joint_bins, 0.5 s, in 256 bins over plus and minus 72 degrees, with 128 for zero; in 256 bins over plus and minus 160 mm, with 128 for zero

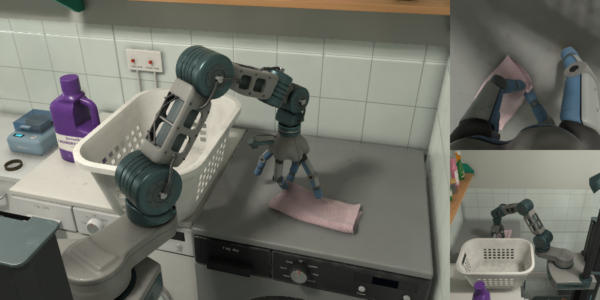R joints 22 13 30 94 0 55 -15, 557 -303 55, 0 0 -100, 94 -34 0, 4, tips 0 -13 156, 98 0 155, 0 10 155, -97 0 156. Torso joints 579. Camera -529 -492 811, 81 28 -51, 31 -95 -3

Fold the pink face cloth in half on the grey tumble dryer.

128 128 130 130 127 122 128 65 128 110 131 146 128 117 128 149 132 111 128 117 128
